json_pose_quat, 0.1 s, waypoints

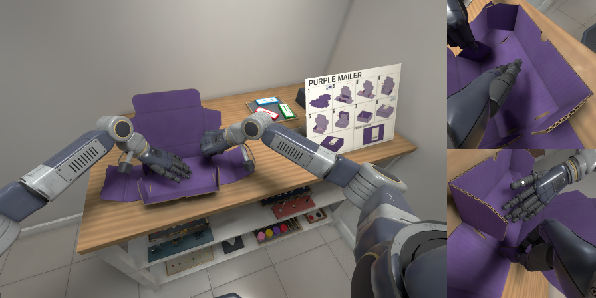R 581 -80 53, 48 2 -88, 7 100 5, 0, tips 14 43 124, 17 54 126, 6 45 63, -10 41 56, -21 41 51. L 536 111 17, 1 26 -97, -3 97 26, 29, tips 55 -104 74, 26 -142 99, 5 -153 102, -18 -145 98, -40 -122 86. Base. Head -13 46. Camera 108 -19 571, 68 -15 -72, -22 -98 0
{"right": {"position": [0.581, -0.080, 0.053], "rotation": [0.245, 0.039, 0.969, 0.018], "gripper": 0.000, "thumb": [0.014, 0.043, 0.124], "index": [0.017, 0.054, 0.126], "middle": [0.006, 0.045, 0.063], "ring": [-0.010, 0.041, 0.056], "little": [-0.021, 0.041, 0.051]}, "left": {"position": [0.536, 0.111, 0.017], "rotation": [0.007, -0.015, 0.991, 0.129], "gripper": 0.029, "thumb": [0.055, -0.104, 0.074], "index": [0.026, -0.142, 0.099], "middle": [0.005, -0.153, 0.102], "ring": [-0.018, -0.145, 0.098], "little": [-0.040, -0.122, 0.086]}, "base": [0.000, 0.000, 0.000], "head": [-0.224, 0.805]}

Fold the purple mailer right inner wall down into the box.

{"right": {"position": [0.579, -0.080, 0.044], "rotation": [0.238, 0.036, 0.970, 0.014], "thumb": [0.021, 0.065, 0.114], "index": [0.020, 0.030, 0.115], "middle": [0.006, 0.044, 0.063], "ring": [-0.010, 0.041, 0.057], "little": [-0.021, 0.040, 0.052]}, "left": {"position": [0.536, 0.118, 0.005], "rotation": [-0.003, -0.017, 0.985, 0.174], "gripper": 0.014, "thumb": [0.056, -0.104, 0.074], "index": [0.027, -0.145, 0.095], "middle": [0.002, -0.129, 0.122], "ring": [-0.018, -0.145, 0.097], "little": [-0.040, -0.122, 0.085]}, "base": [0.000, 0.000, 0.001], "head": [-0.217, 0.804]}
